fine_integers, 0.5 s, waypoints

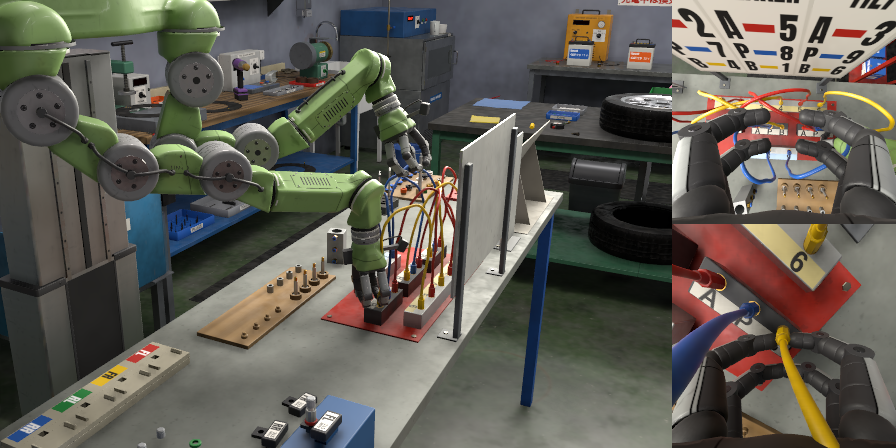R 454 294 46, 8 6 -99, 65 -76 1, 9, tips 18 -13 131, 18 12 131, -18 4 129, -18 -6 129. L 483 465 302, 48 2 -88, 4 -100 0, 27, tips 18 22 131, 18 -21 130, -18 -21 130, -18 21 130. Base. Camera 1014 -971 720, -43 84 -34, 89 46 1
45436,29389,4649,-29139,-10848,-1557,875,1783,-1251,13110,1842,1224,13067,-1842,358,12920,-1842,-627,12892,48252,46533,30179,-30352,-550,-7814,2744,1831,2197,13100,1842,-2147,13044,-1842,-2140,13030,-1842,2095,13006,0,0,0

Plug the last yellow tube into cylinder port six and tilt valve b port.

45128,29042,3574,-29168,-10896,-1441,0,1918,660,11752,1642,-1775,10567,-1842,-2235,10652,-1842,2003,10739,48232,46566,30170,-30338,-580,-7793,2725,1832,2193,13101,1842,-2136,13050,-1842,-2150,13023,-1842,2079,12974,18,-19,-1
